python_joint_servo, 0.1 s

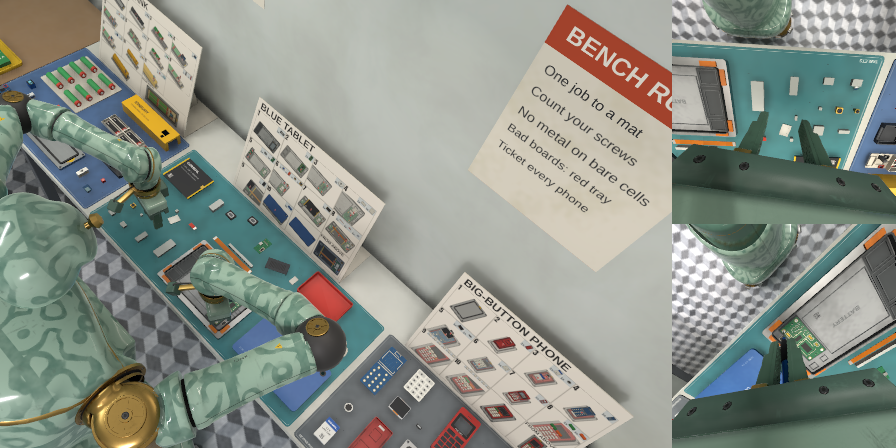R joints 105 26 -115 125 105 -82 151, 356 -89 75, 1 0 -100, 49 87 0, 11. L joints 84 52 -89 122 110 -104 93, 406 210 85, 0 0 -100, 18 98 0, 43. Torso joints 296. Base. Camera 57 -499 1282, 48 27 -84, 68 -72 15
right.servo_j([1.828, 0.462, -2.001, 2.176, 1.825, -1.428, 2.642])
right.gripper.move(0.011)
left.servo_j([1.470, 0.913, -1.547, 2.134, 1.915, -1.817, 1.615])
left.gripper.move(0.043)
torso.move(0.296)
base.move(0.000, 0.000, 0.000)

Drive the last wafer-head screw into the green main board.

right.servo_j([1.791, 0.474, -1.961, 2.169, 1.835, -1.471, 2.152])
right.gripper.move(0.000)
